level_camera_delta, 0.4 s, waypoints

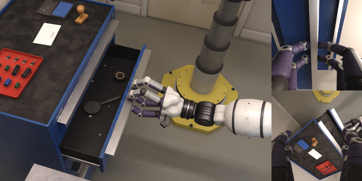R -104 670 1089, 0 100 0, 59 0 -81, 202, tips 29 -117 235, 29 116 235, -29 116 235, -29 -116 235. L 17 1020 778, -96 -1 27, 1 -100 0, 0, tips 29 12 207, 29 -11 210, -29 -11 210, -29 12 207. Camera 1740, 4 79 62, 100 -5 0

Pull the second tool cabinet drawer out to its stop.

R500500500500500500500 L646501457500501499500t500489493i500522486m500522486r500479488
